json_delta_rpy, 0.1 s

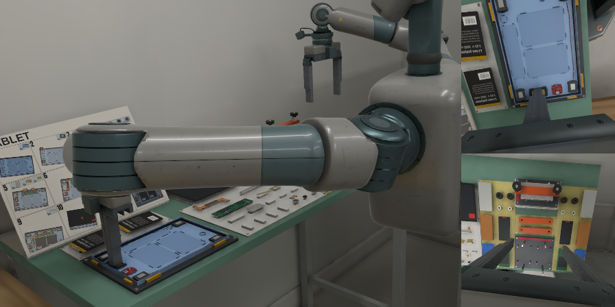R 512 -511 201, 0 0 -100, -25 -97 0, 128. L 587 385 16, 0 0 -100, -98 19 0, 0. Base. Camera -238 1055 548, 57 -77 -29, -82 -57 -8

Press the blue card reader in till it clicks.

{"right": {"position": {"x": 0.2, "y": 0.4, "z": 0.1}}, "left": {"position": {"x": -1.6, "y": -10.2, "z": 6.9}, "rotation": {"roll": 0.3, "pitch": -0.2, "yaw": 0.0}, "grip": 0.31}}
